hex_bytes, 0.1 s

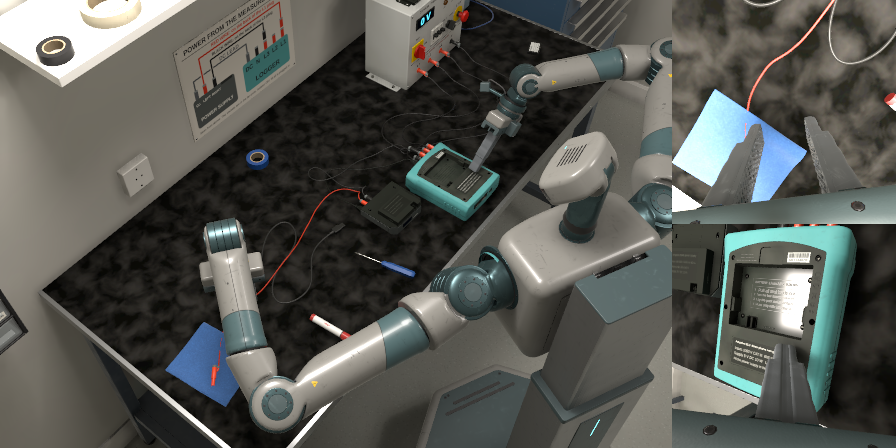R 329 1430 1364, -42 86 -30, 55 50 67, 0. L -253 1401 910, 0 100 1, 98 0 21, 46. Base. Camera 1501, -2 77 63, 100 3 0

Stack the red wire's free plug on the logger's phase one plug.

800800800800800800FFF73773B83D7FE800851A47800800800
